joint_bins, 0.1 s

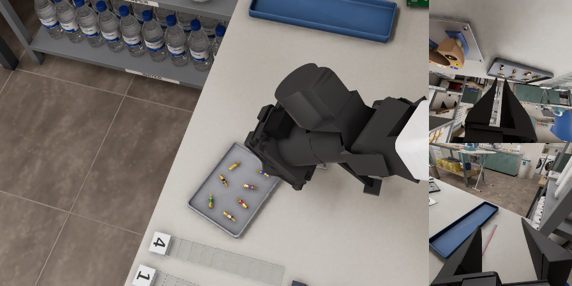R joints -57 -48 177 5 22 120, 282 -325 123, 93 28 -25, 35 -88 32, 75. L joints 28 4 128 5 98 7, 416 127 44, 66 -21 -72, 31 95 1, 14. Camera 390 449 747, 15 -44 -88, -99 -14 -9

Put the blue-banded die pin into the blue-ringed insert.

128 128 128 128 128 128 255 128 129 128 128 128 128 46
